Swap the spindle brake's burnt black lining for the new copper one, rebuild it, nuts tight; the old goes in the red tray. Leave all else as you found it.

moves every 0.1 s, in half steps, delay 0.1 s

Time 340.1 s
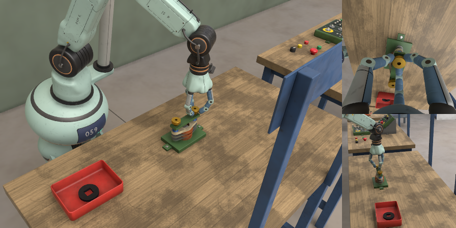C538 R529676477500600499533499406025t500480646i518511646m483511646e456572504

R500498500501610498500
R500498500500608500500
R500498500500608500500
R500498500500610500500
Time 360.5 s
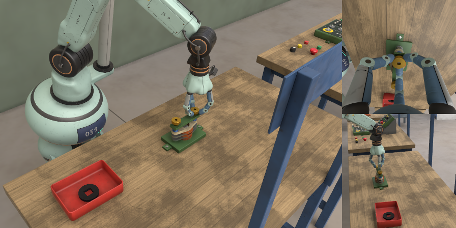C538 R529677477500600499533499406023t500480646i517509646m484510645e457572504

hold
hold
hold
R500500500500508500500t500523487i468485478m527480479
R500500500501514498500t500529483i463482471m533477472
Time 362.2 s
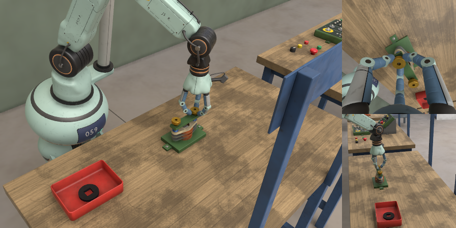C538 R529677477500600500471500404023t500481645i518507645m485513645e457572504

R500498500500516500500
R499498502500518500500
R499498502500530500500
R499500502500542500500i463484470m529469470
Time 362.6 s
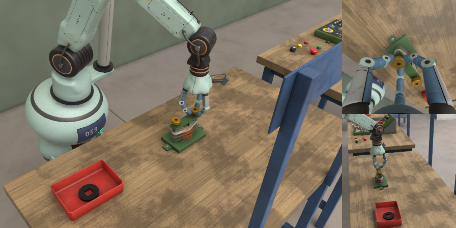C538 R529677476500600500458500409022t500481645i515510645m486514645e457573504

R499500502500548500500
R500498503500550500500t500523488i469488480m526474477
R500498503500538500500t500508497i488496495m509491495
R500500503500526500500t500499500i500501500m499500500
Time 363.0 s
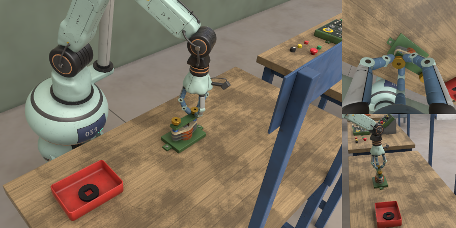C538 R529677476500600500431500428023t500481645i517508645m488516645e457572504

R499500502500522500500t500497500i501503500m496500500
R500500500500520500500t500495500i502504500m494500500
R500500500500520500500t500491501i506507500m490501501
R500500500500518500500i508507500m489500501
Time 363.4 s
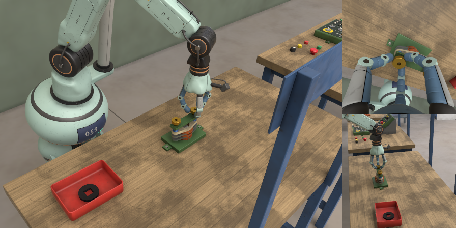C538 R529677477500600499420500440031t500476646i520511646m484517645e457572504

R500500500500510500500t500496500i506504500m492499501
Rt500499500i502501500
Rm499499500
hold
Rt500504500i497498500m503497500
R500500500500492500500t500502500i498498500
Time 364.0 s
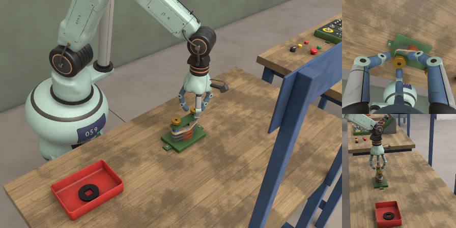C538 R529677477500600499417500445044t500470646i526515646m475516646e457572504

R500500500500482500500t500508497i490494496m511493496
R500500500500466500500t500502499i497498499m503498499
R500498500500450500500t500510497i489494496m511494495
R500498500500444500500t500500501i499499501m502499500
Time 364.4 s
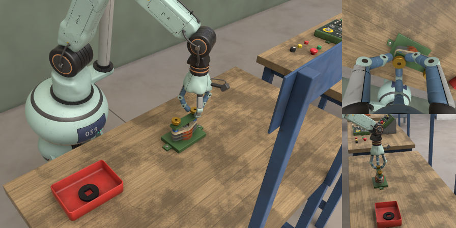C538 R529677477500600500425500434030t500476645i519511644m481511645e457572504

R500498500500448500500t500507498i491495497m511494496
R500498500500466500500t500494503i505502503m495504503
Ri506502503m494505503
Rt500493503i508502503m494506503
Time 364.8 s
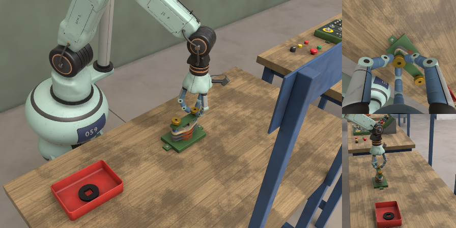C538 R529676477500600500453500412027t500478645i518512645m481509645e457572504

Rt500504501i498498501m503499501
Rt500507499i494497499
Rt500508499m507496499
Rt500507499i494497499m507496499
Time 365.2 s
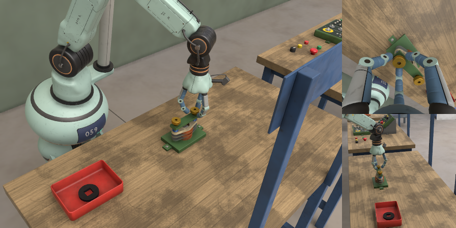C538 R529676477500600500454500411031t500477647i521511648m480512648e457572504

Rt500502499i498499499m503498499
Rt500509496i488493494m512493494
Rt500516491i479488487m521488487
Rt500521488i474485483m527485482
Rt500521489i475485484
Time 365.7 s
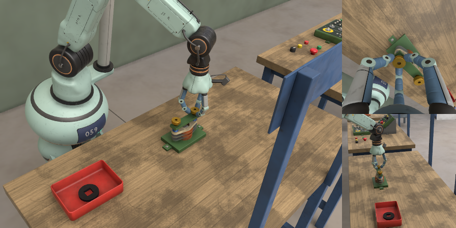C538 R529676477500600500454500411024t500481646i517510646m483510647e457572504

Rt500520490
Rm526486484
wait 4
R500496500
hold
hold
R500496500500508500500t500523487i472482480m530484479
R500496500500516500500t500530481i465478471m537480469
R500496500500518500500t500531480i464477469m538479467
R500496500500516500500i463478469
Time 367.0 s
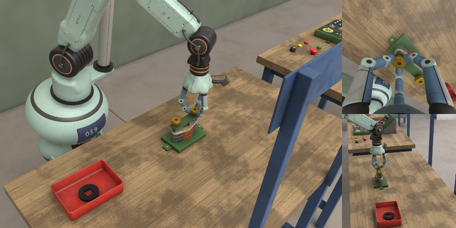C538 R529676477500600500448500415023t500481646i517509646m484510646e457572504

R500496500500514500500m537478468
R500496500501512498500m536477468
R501496498501510498500i461480468
R501496498500510500500
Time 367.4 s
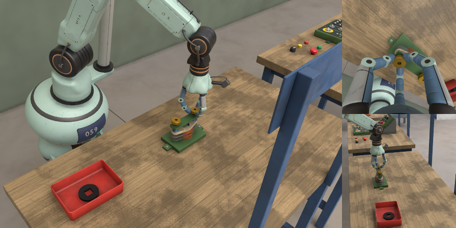C538 R529676477500600500439500421022t500482646i519508646m485512646e457572504

R501496498500510500500i460482468m534475468
R501496498500510500500
R501496498500510500500
R501496498500512500500
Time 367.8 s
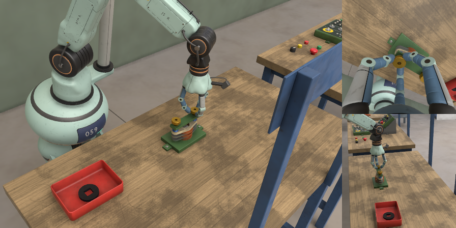C538 R529676477500600500433500425022t500482646i519507646m486512646e457572504

R501496498500512500500m533473469
R501496498500510500500i459484469
R501496498500510500500
R501496498500512500500i458485468m532471469
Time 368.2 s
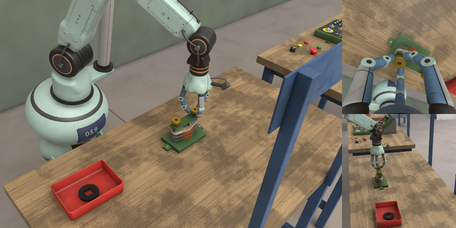C538 R529676477500600500428500431022t500482646i519506646m487513646e457572504

R501496498500510500500
Rt501530481i458486468m531470469
R501496498500504500500
R501496498500506500500t501530481i457487468m530469469
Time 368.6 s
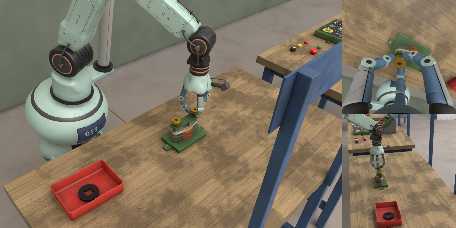C538 R529676477500600500424500435022t500482645i519506646m487513646e457572504

R501496498498506499500
R501496498498506499500t501530481i457488468m530468469
R501496498500506500500t501530481i457489468m529467468
hold
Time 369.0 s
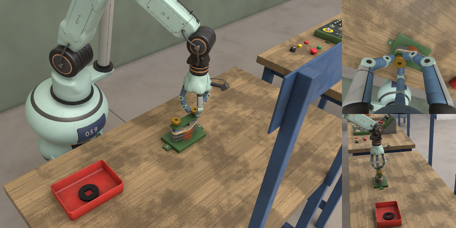C538 R529676477500600500423500437022t500482645i519506646m487513646e457572504

R501496498500506500500
Rt501530481i456489468m529466468
R501496498500506500500t501530481i456490468
R501496498500506500500t501530481
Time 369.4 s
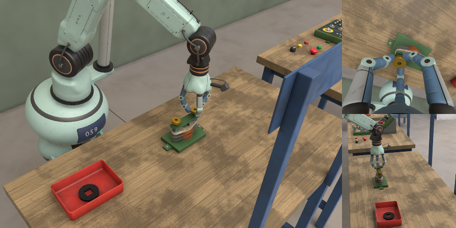C538 R529676477500600500421500438022t500482646i519506646m486513646e457572504

R500496500500506500500t501530480m529466467
R500496500500506500500t501530481m530466467
R500496500500506500500t501530481i457490468
R500496500500506500500t501531481m530466467
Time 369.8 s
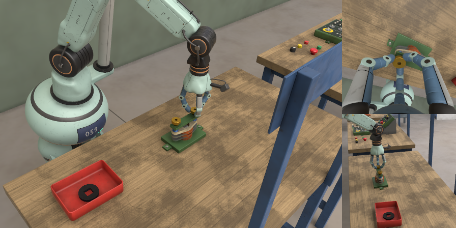C538 R529676477500600500420500441022t500482646i518507646m485512646e457572504

R500496500500506500500t501531481
R500496500500506500500t501531481i457490468
R500496500500506500500t502531481
R500496500500506500500t502531481i458488468
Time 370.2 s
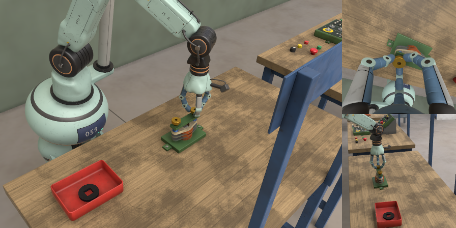C538 R529676477500600500418500443022t500481646i517509646m484510646e457572504

R500496500500506500500t502531480
R499500502500500500500t501531480i461484469m534471467
R499500502t501531480i463482470m536474467
Rt501531480i464481470m536475467
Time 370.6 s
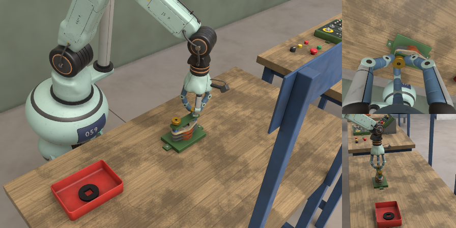C538 R529676476500600500418500443023t500481646i513514645m480505646e457572504

hold
Rt501531480i465480470m537476467
Rt501521488i475486483m527483481
R499500502500506500500t500505498i493497497m507495497
R499500502500510500500t500499500i501501500m499500500
Rt500497500i502502500m497501500
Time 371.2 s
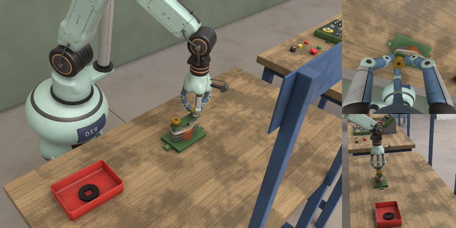C538 R529676476500600500417500444024t500481646i514513646m480506647e457572504

Rt500494500i505504500m494503500
Rt500489500i510504500m491507499
Rt500491500i511503500m494507499
Rt500495500i508500500m497505500
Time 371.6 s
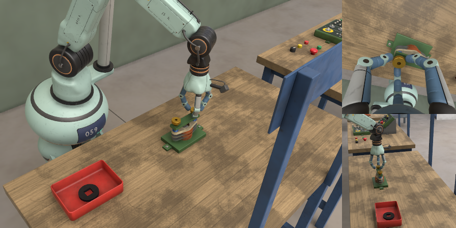C538 R529676477500600500416500446036t500474646i519516646m475510647e457572504

Rm500503500
hold
Rm501501500
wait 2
R500490500
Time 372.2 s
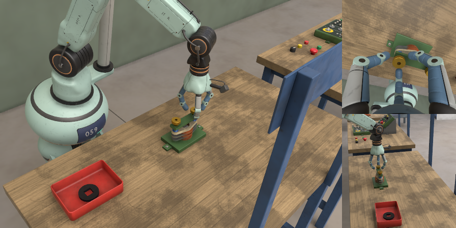C538 R529676477500600500416500446047t500469646i527516646m473516646e457572504

R500476500
R500468500
R498470499500494500500
R492476494500466500500
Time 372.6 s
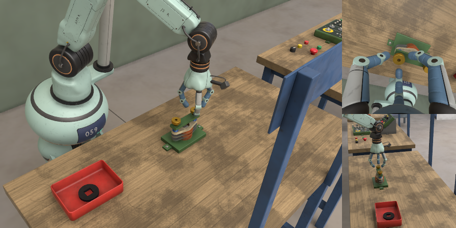C538 R529672477500600500416500446047t500469646i527516646m473516646e455572504

R483484486500434500500t500504500i497498500m504498500
R477492478500410500500
R474496475500400500500t500504500m504498500
R471498475498396499500t500499500i501500500m501500500
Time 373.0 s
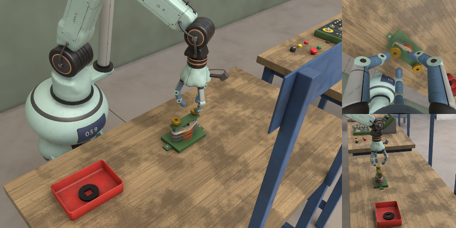C538 R526668474500600500447500415042t500472646i525515646m475514646e452570505

R471500475498394499500t500505499i494496498m507496498
R472500474499394502500t500501500i498499500m501499500
R472500474499396502500t500507498i492495497m508495497
R472502474500404500500t500499501i501500501m498501501
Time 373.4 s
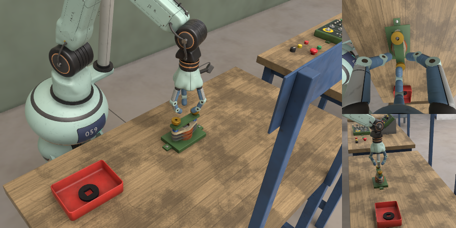C538 R520668468500600500523500403034t500475646i522513645m480512645e449569504

R474504478500420500500t500505498i494497498m506496497
R477512481499450502500t500497501i503502502m496502502
R482518485t500498501
R492524491
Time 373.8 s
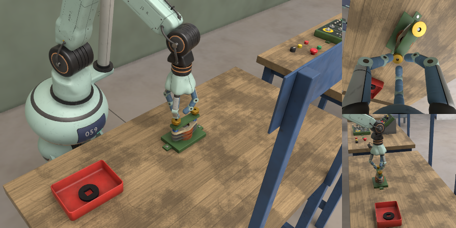C538 R514669463500600500572500431027t500478645i519511645m482510644e447568504

R497530497
R500528500
R500520500t500505500i496498500m504498500
R500510500
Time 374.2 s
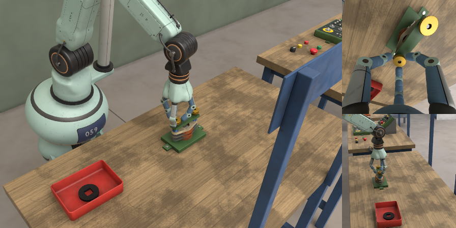C538 R513675462499600500573501431035t500474647i522513646m478512647e449569503

Rt500505500m505497500
Rt500505500i496498500m501500500
Rt500505500i501500500
Rt500503498i496497498m506496497
